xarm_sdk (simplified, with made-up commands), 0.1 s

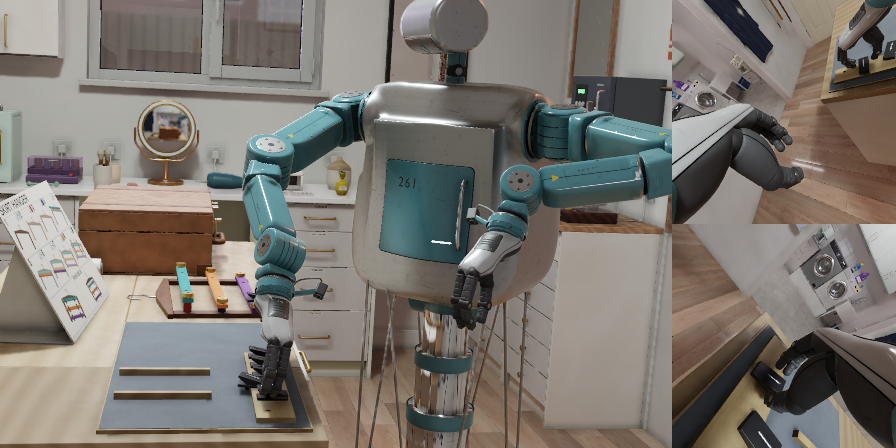R 593 3 43, 13 -13 -98, 71 70 0, 35, tips 15 21 124, 23 71 125, 7 72 125. L 420 273 172, 0 1 -100, -100 0 0, 34, tips 15 -22 124, 23 -72 125, 7 -72 125. Base. Camera 1704 910 530, -81 -57 -15, -58 81 5
right.set_servo_cartesian([593.2, 3.5, 42.7, -179.9, 10.7, 134.7])
right.set_gripper_position(311)
right.move_thumb(15.0, 21.3, 124.5)
right.move_index(23.1, 71.2, 125.0)
right.move_middle(6.9, 71.6, 124.7)
left.set_servo_cartesian([419.9, 272.9, 171.9, -179.7, 0.4, -90.1])
left.set_gripper_position(303)
left.move_thumb(15.2, -22.4, 124.1)
left.move_index(23.4, -71.6, 125.3)
left.move_middle(6.7, -71.6, 124.9)
base.move(0.0, 0.0, 0.0)

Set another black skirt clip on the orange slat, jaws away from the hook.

right.set_servo_cartesian([593.3, 3.5, 36.2, -179.9, 10.7, 134.7])
right.set_gripper_position(312)
right.move_thumb(14.4, 20.5, 124.5)
right.move_index(23.1, 71.2, 124.9)
left.set_servo_cartesian([419.9, 272.8, 171.9, -179.7, 0.3, -90.1])
left.set_gripper_position(302)
left.move_thumb(15.4, -22.5, 124.2)
left.move_index(23.4, -71.7, 125.3)
left.move_middle(6.7, -72.1, 125.0)
base.move(0.2, 0.2, 0.0)
